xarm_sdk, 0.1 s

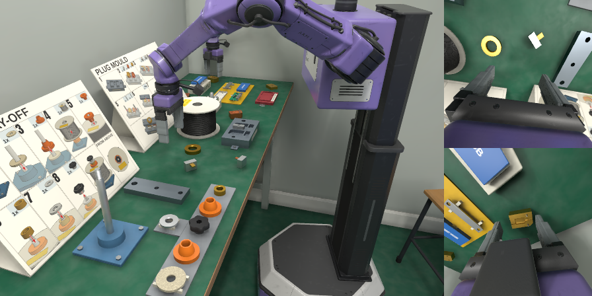R 493 -634 47, -1 1 -100, 80 -60 -1, 72. L 550 175 106, 0 0 -100, 24 97 -1, 94. Base. Camera 340 1093 553, 6 -88 -48, -100 -6 -1
right.set_servo_cartesian([493.2, -634.5, 46.8, -179.2, 0.0, 53.1])
right.set_gripper_position(651)
left.set_servo_cartesian([549.9, 174.6, 106.2, -179.7, -0.2, 165.9])
left.set_gripper_position(850)
base.move(0.0, 0.0, 0.0)

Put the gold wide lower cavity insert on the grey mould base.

right.set_servo_cartesian([495.3, -637.4, 40.5, -180.1, 0.0, 53.8])
left.set_servo_cartesian([549.0, 175.4, 106.1, -179.7, -0.1, 166.0])
base.move(0.1, 0.0, 0.0)
